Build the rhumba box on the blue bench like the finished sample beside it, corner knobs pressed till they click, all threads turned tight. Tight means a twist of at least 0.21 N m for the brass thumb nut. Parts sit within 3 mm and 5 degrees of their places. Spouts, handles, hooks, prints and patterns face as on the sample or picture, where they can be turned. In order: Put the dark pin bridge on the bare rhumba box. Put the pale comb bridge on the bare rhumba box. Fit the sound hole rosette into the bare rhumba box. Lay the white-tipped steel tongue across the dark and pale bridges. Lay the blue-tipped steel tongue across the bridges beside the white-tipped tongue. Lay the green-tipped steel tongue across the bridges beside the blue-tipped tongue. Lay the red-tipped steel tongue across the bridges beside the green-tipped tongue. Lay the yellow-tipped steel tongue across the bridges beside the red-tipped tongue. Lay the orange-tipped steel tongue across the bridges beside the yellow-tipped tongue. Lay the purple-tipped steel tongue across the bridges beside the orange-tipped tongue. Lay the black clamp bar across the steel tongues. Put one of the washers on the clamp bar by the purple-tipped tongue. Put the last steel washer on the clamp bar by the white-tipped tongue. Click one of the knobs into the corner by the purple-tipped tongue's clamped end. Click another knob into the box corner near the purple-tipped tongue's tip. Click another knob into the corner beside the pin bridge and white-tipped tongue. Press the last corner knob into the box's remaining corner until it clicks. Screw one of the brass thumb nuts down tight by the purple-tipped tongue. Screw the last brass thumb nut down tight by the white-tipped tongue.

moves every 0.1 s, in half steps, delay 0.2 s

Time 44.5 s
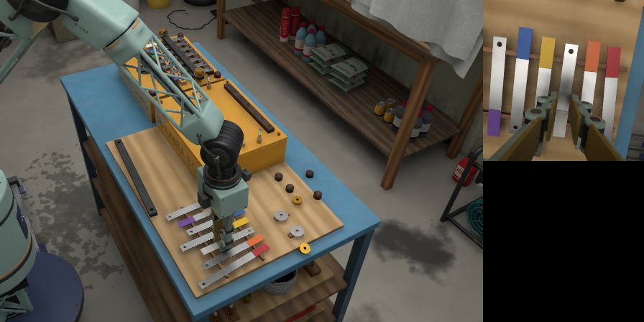C543 R491757450500600500551500414020e408589467

R498444513
R498428528
R494418556501500502500
R491420580
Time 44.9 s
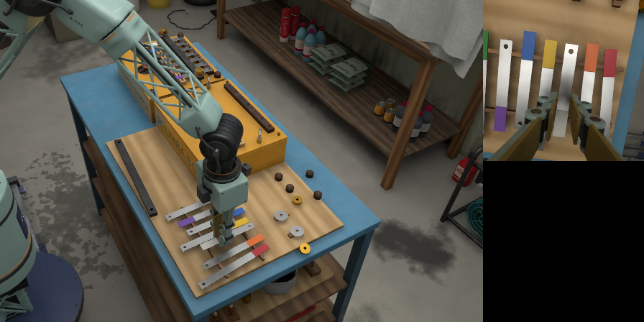C543 R490751451501600500551499414020e405586468

R488428600
R487438608
R486450615
R485456617
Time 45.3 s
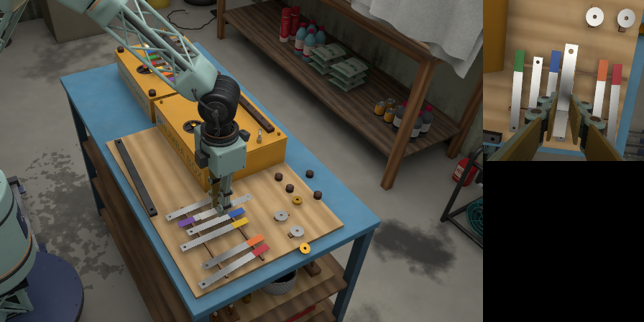C543 R489735465501600499551499414020e395578478

R486464619
R486468621
R487472623
R485476624
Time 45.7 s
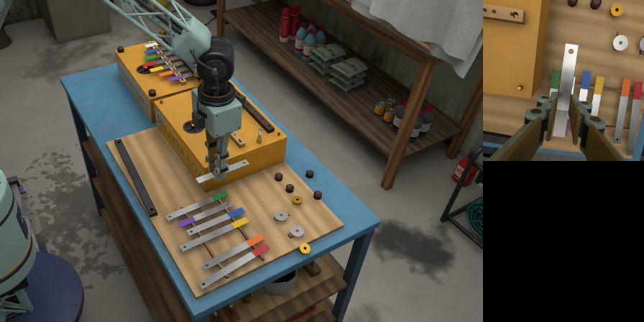C543 R486725489501600498551498414020e388573490

R485480624
R485482625
R485484625
R485488625
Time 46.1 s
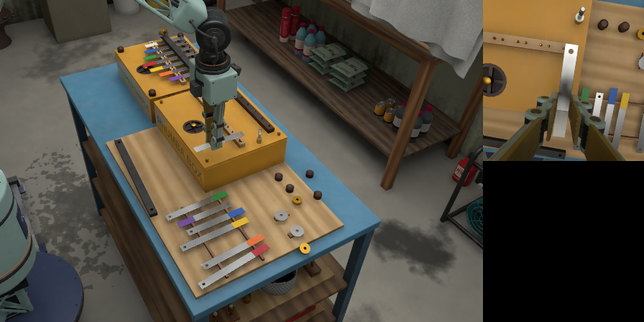C543 R483720514501600498551498414020e384571501

R485492625
R486496627
R483498626
R483502626
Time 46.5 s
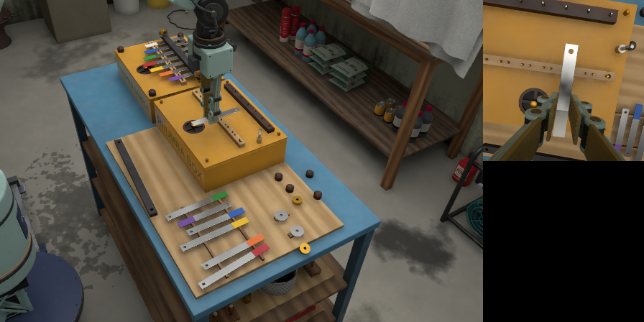C543 R480717540500600498551498414020e382571513

R485506625
R486512621
R488518606
R489522589
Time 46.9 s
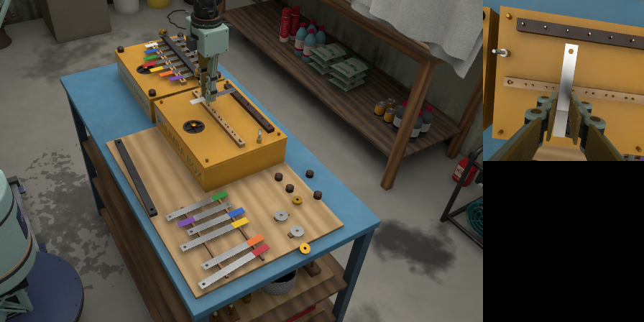C543 R476716565500600498551499414020e382574525

R493528569
R494530550
R496528528
R500522513
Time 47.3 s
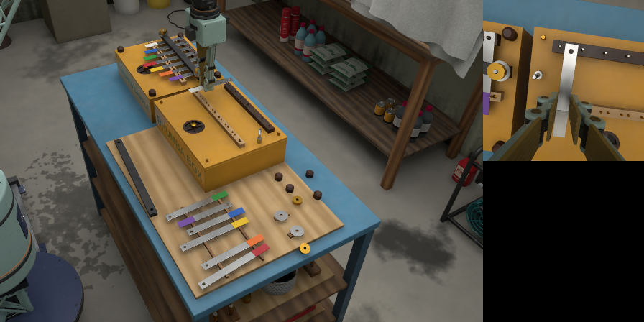C543 R474720584500600499551499414020e384578535

R501512504
hold
hold
hold
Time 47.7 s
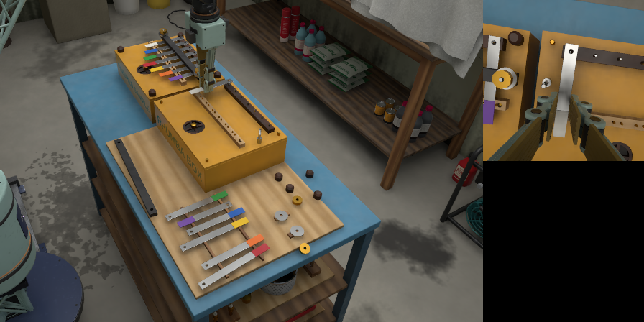C543 R474725588500600500551500414020e386580537

R500504500
R499508498
R499512498
R500512500
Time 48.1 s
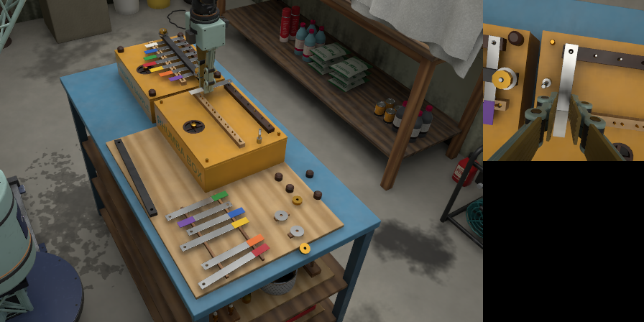C543 R474725588500600500551500414020e386580537

R501514502
R500514500
R500510500
hold
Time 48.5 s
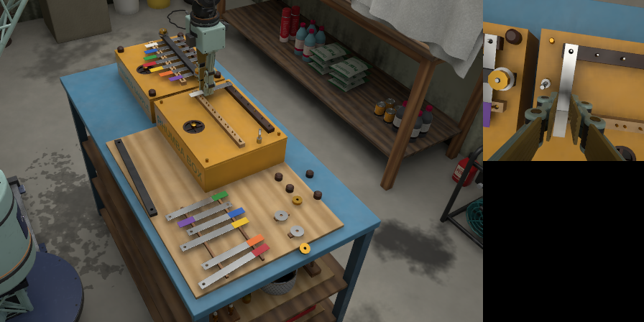C543 R474728588500600500551500414020e387581538

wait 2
R500500500500502500510
R500500500500502500507
R500500500500500500500
hold
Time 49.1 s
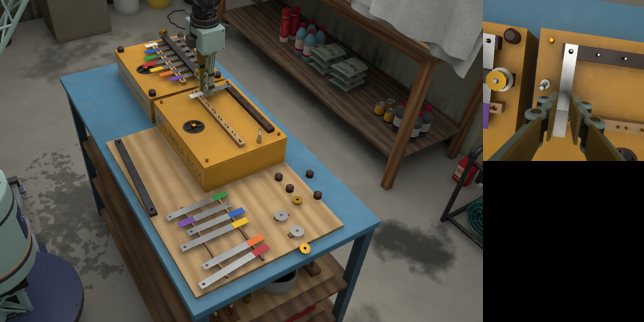C543 R474729588500600500551500414020e387581538

R500492500
R500478500
R500462487500510500500
R503456468500524500500
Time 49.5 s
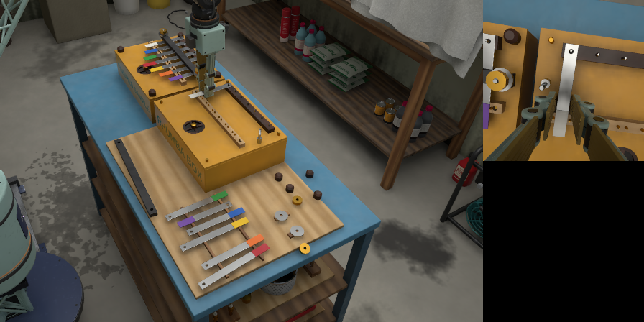C543 R474728588500600500551500414027e387581538

R507458439500544500500
R508466416500562500500
R511474403501574502500
R511480397499578502500
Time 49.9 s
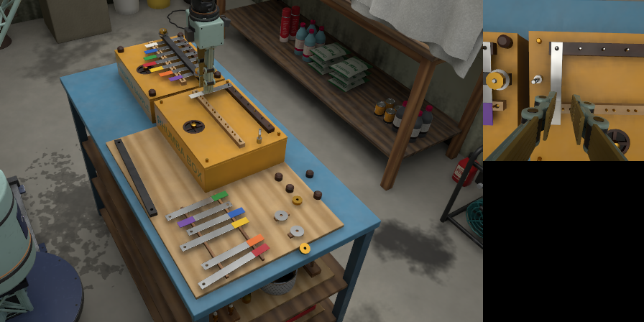C543 R474720582501600500536500407027e383577533

R512490394498580501500
R512494394498580501500
R510498393498580501500
R512502394496580501500
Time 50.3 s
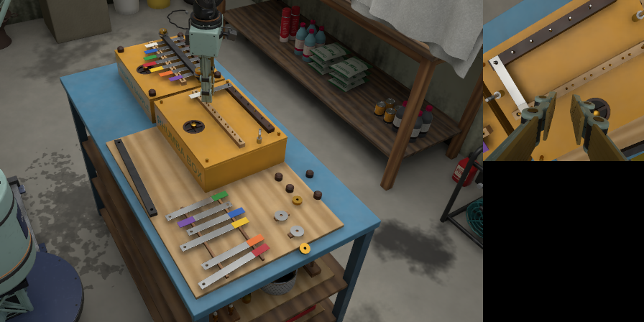C543 R476716564500600501489501401027e381572521

R510504395496580501500
R513508396496580501500
R512512394496580501500
R510514395496580501500
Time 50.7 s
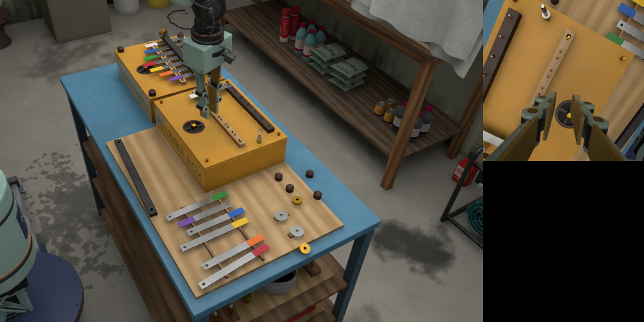C543 R478716539500600502431501428027e381570511

R510518395496578501500
R510520395496578501500
R512524394496580499500
R512528394496580499500
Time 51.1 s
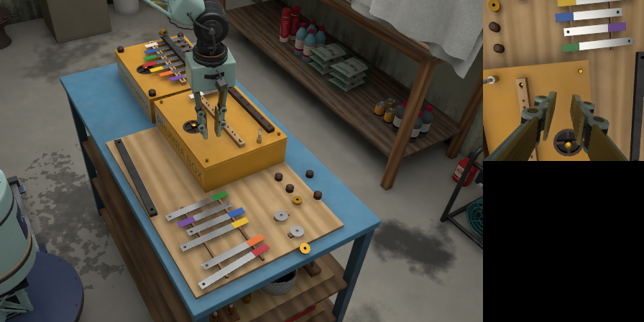C543 R481718520500600502404500470027e383570501

R512536394496580499500
R510542395498580501500
R509550397498576499500
R511558403496572499500
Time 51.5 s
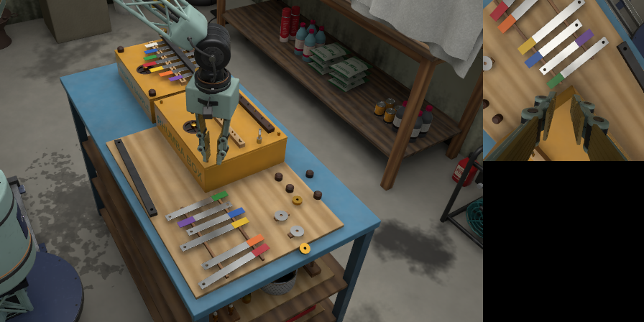C543 R483724496500600501406499534027e387572492

R509562418496562499500
R508566437496548499500
R504564457496532499500
R503558474496520499500
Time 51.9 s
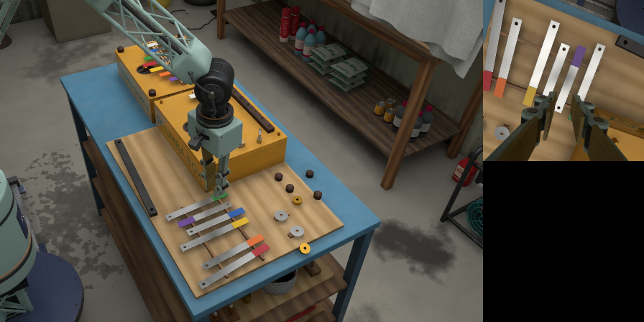C543 R485736476500600502435498576027e394577482

R502544487498510499500
R501530496
R500518500
hold
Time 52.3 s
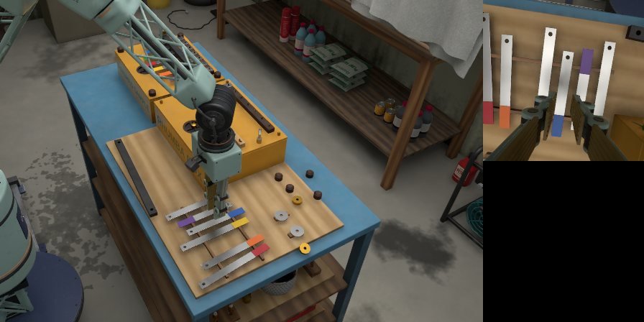C543 R486747469499600501450499586027e401582478

R500500500
hold
hold
R502516499
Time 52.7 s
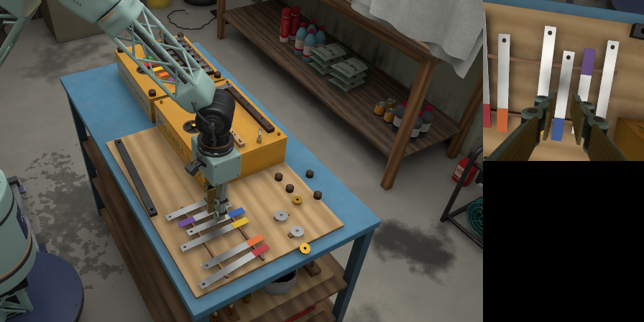C543 R486750469500600500449500586027e402583478

R501532498500502500500
R501540498
R498532501
R500518500
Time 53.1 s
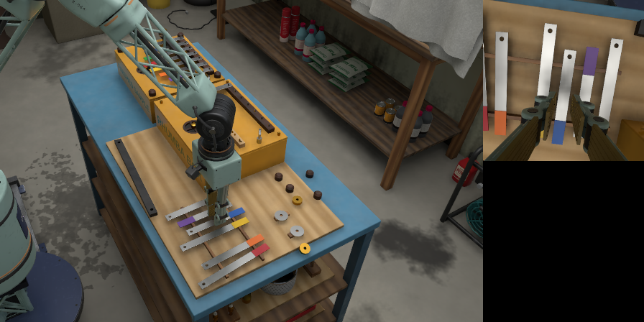C543 R486754469500600500450500587027e404584478

R500506500499500498486
hold
hold
hold
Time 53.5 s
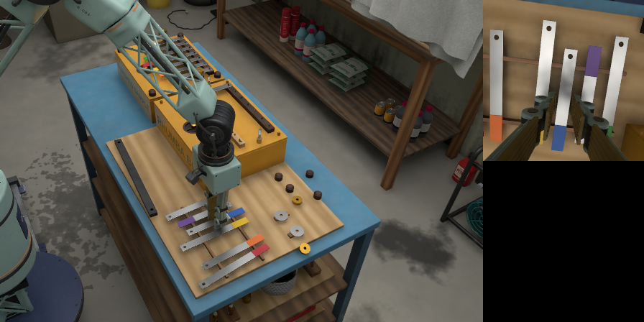C543 R486757469500600500450500587027e406586478

hold
hold
R500498500500500500492
R500484500
R501466502500498500500
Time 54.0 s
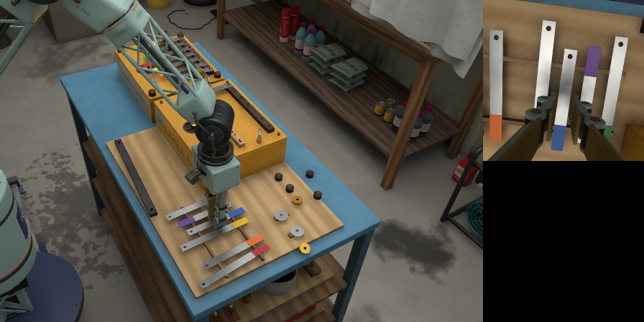C543 R486757469500600500450500587020e406586478

R500442506501494502500
R500426515501488502500
R498408534499474502500
R498400555498456501500
